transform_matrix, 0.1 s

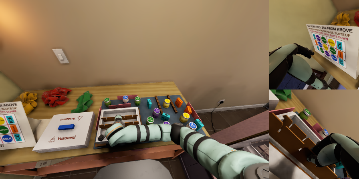R 369 59 94, 14 -2 -99, 99 -3 14, 0, tips 13 35 104, 18 43 105, 5 45 105. L 303 574 324, 0 0 -100, -26 -97 0, 81, tips 13 10 103, 18 -89 104, 3 -90 105. Base. Camera 100 -6 646, 72 -8 -69, -10 -99 1
right matrix: 0.033 0.990 0.140 0.369 0.999 -0.031 -0.016 0.059 -0.011 0.140 -0.990 0.094; gripper: 0.000; thumb: 0.013 0.035 0.104; index: 0.018 0.043 0.105; middle: 0.005 0.045 0.105
left matrix: 0.965 -0.261 0.004 0.303 -0.261 -0.965 -0.003 0.574 0.004 0.002 -1.000 0.324; gripper: 0.081; thumb: 0.013 0.010 0.103; index: 0.018 -0.089 0.104; middle: 0.003 -0.090 0.105
base: 0.000 0.000 0.000

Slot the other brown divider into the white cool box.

right matrix: 0.034 0.990 0.140 0.369 0.999 -0.032 -0.015 0.059 -0.011 0.140 -0.990 0.088; thumb: 0.020 0.070 0.081; index: 0.015 0.019 0.090; middle: 0.004 0.030 0.097
left matrix: 0.965 -0.261 0.004 0.303 -0.261 -0.965 -0.002 0.574 0.005 0.001 -1.000 0.324
